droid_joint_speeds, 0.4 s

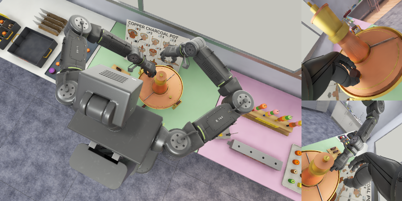R joints 78 37 -80 102 101 -61 -36, 468 -26 377, 3 3 -100, -9 100 3, 30, tips 13 18 105, 20 61 105, 6 60 105, -9 34 55, -18 33 50. L joints 88 35 -130 103 100 -15 -30, 427 62 191, 0 0 -100, -12 99 0, 22, tips 13 -20 105, 21 -54 106, 5 -55 106, -8 -34 55, -18 -33 50. Torso joints 903. Base. Camera 24 -140 1228, 24 12 -96, 43 -90 0

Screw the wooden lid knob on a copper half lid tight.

[0.01, 0.00, 0.01, 0.00, 0.01, -0.01, 0.00, 0.62, 0.000, 0.000, 0.000, 0.000, 0.000, 0.000, 0.000, 0.000, 0.000, 0.000, 0.000, 0.000, 0.000, 0.000, 0.000, -0.48, 0.04, 0.77, -0.39, 0.64, -1.05, -1.65, 0.95, 0.006, -0.043, -0.014, -0.004, 0.011, -0.005, 0.000, 0.018, -0.007, 0.000, 0.000, -0.008, 0.001, 0.001, -0.004, -0.006, 0.000, 0.000, 0.000]
